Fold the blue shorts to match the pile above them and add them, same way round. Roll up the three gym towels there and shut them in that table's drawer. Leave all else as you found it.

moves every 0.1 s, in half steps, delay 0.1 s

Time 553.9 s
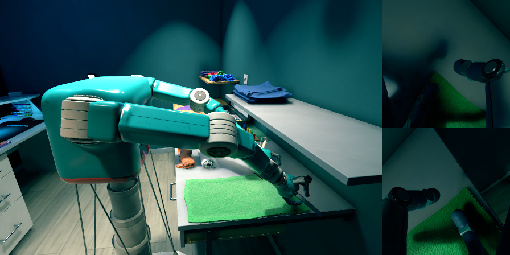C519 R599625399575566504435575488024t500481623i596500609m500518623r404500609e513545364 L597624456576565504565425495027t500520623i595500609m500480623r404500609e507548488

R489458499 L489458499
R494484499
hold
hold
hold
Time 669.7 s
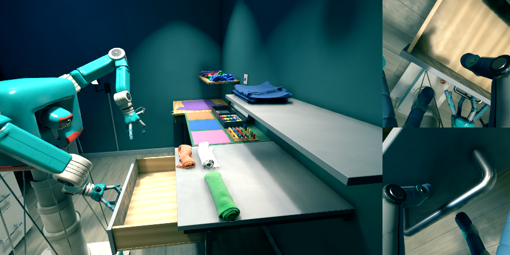C519 R404659453587547518454588491036t500475623i592500612m500524623r405500609e393588400 L422597511527596501596473491047t500530623i593500611m500470623r404500608e392497561

Rt500501500m500499500
R497496501i501500499
R496496500
hold
hold
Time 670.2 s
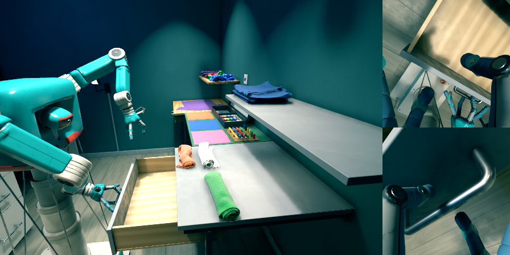C519 R404659453587547518454588491034t500476623i596500609m500524623r404500609e392588400 L422597511527596501596473491047t500530623i593500611m500470623r404500608e392497561

hold
R485490495498498504500t500493500m500507500 L502496501t500501500m500499500
R472476489498496508500 L504494500
R481446480494496517500 L504494500
R497418472488494521500 L504494500
R513412473486494525500 L505494498
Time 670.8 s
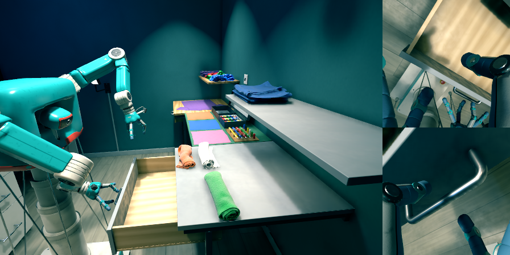C519 R400654451583553518448585488047t500470623i596500608m500529623r404500609e397585398 L423597511528596501596473491048t500531623i593500611m500469623r404500608e392497561

R519422474486496525500 L506494496
R522424473486494525500 L508494497
R524428472486494525500 L508494497
R530438468488494521500 L508494497
R538446465490492517500 L508494497
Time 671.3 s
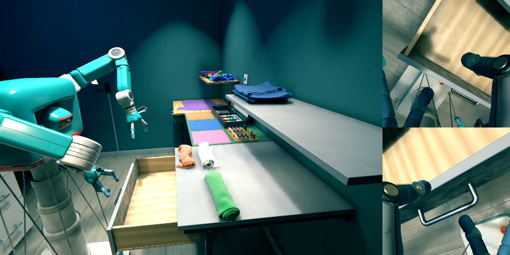C519 R405633443567573514431568475048t500469623i596500608m500531623r404500609e412564386 L425596510527596501596473491048t500531623i593500611m500469623r404500608e392496561

R544450463491492515500 L508494497
R545452461491494515500 L508494497
R545452461490494517500 L507494499
R546450462491492515500 L510494493
R562448463494492513500 L526490472502498496500
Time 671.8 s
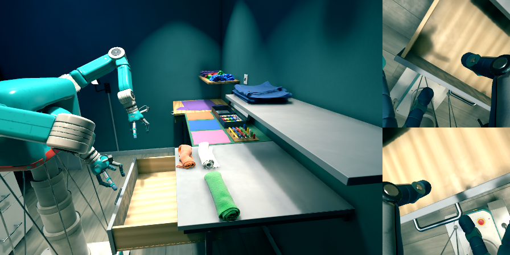C519 R416619433553584511423553464048t500469623i596500608m500531623r404500609e418541370 L428595509527596501596473491048t500531623i593500611m500469623r404500608e393496560

R580448460495494511500 L546486449503498495500e531496444
R589450460496494509500 L556482438503498495500
R588448462497492507500 L556482436505496494500
R586448463497492507500 L556482438505496494500
R588450464495494506500 L556484438503498493500
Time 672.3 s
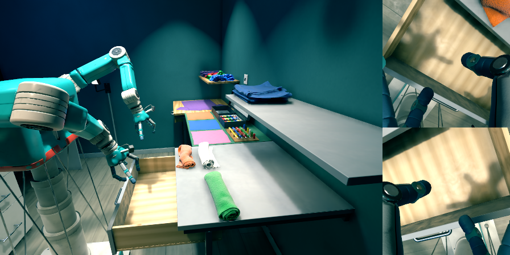C519 R437606422543590510421543456048t500469623i596500608m500531623r404500609e414520355 L440592496531595504595469492048t500531623i593500611m500469623r404500608e400496546

R591454472496496505500 L556486436503498495500
R593460481498498504500 L557488434502498496500
R593464486498500504500 L558490432502498496500
R593462486498500504500 L558490432503498495500
R593462486 L559490430
